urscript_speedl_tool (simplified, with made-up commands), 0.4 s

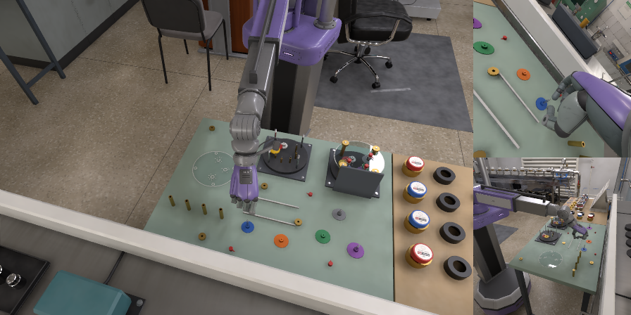R 11 772 458, -2 100 1, -1 1 -100, 1, tips 18 34 104, 19 62 104, 7 36 87, -9 32 78, -19 32 71. Base. Camera 852, -3 77 63, 100 4 0

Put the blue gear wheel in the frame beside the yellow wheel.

speedl(in_tool([-0.016, 0.055, 0.044, 0.03, 0.05, 0.32]), a=5)
rq_move(253)
set_thumb([0.000, 0.000, 0.000])
set_index([0.000, 0.000, 0.000])
set_middle([0.000, 0.000, 0.000])
set_ring([0.000, 0.000, 0.000])
set_little([0.000, 0.000, 0.000])
set_base([0.000, 0.000, 0.000])
